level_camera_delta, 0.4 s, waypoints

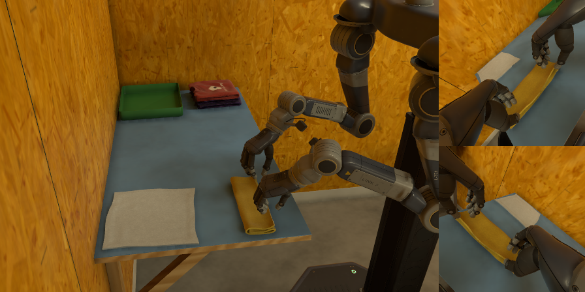R 117 699 1039, 0 99 -15, -92 -5 -38, 18, tips 15 30 125, 21 63 126, 4 63 125, -13 64 122, -28 66 109. L 141 699 885, -2 99 15, 97 5 -23, 18, tips 15 -30 124, 21 -63 125, 4 -64 125, -12 -64 122, -28 -66 109. Base. Camera 1564, 0 50 87, 100 1 0

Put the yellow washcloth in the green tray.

R497504499500504500521t500490500i500511500m500511500r500509500l500511500 L496509499501503500520t500510500i500489500m500490500r500490500l500490500 B500500500
